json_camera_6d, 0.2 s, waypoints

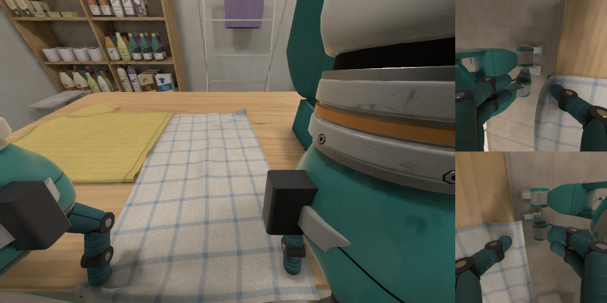R 68 130 128, 2 89 45, -2 45 -89, 50, tips 0 -34 146, 12 33 147, -12 33 147. L -129 136 122, 0 90 44, -4 -44 90, 50, tips 0 34 145, 12 -33 146, -12 -33 147. Base. Head 0 40. Camera 210, 0 -77 -64
{"right": {"position": [0.068, 0.130, 0.128], "rotation": [1.000, -0.008, -0.021, -0.015, 0.449, -0.893], "gripper": 0.050, "thumb": [0.000, -0.034, 0.146], "index": [0.012, 0.033, 0.147], "middle": [-0.012, 0.033, 0.147]}, "left": {"position": [-0.129, 0.136, 0.122], "rotation": [-0.999, 0.011, -0.034, -0.035, -0.436, 0.899], "gripper": 0.050, "thumb": [0.000, 0.034, 0.145], "index": [0.012, -0.033, 0.146], "middle": [-0.012, -0.033, 0.147]}, "base": [0.000, 0.000, 0.000], "head": [0.000, 0.698]}

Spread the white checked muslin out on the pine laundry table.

{"right": {"position": [0.070, 0.135, 0.123], "rotation": [1.000, -0.010, -0.011, -0.006, 0.430, -0.903], "gripper": 0.050, "thumb": [0.000, -0.034, 0.145], "index": [0.012, 0.033, 0.146], "middle": [-0.012, 0.034, 0.146]}, "left": {"position": [-0.129, 0.140, 0.117], "rotation": [-0.999, 0.011, -0.034, -0.035, -0.417, 0.908], "gripper": 0.049, "thumb": [0.000, 0.034, 0.145], "index": [0.012, -0.033, 0.146], "middle": [-0.012, -0.033, 0.147]}, "base": [0.000, 0.000, 0.000], "head": [0.000, 0.697]}
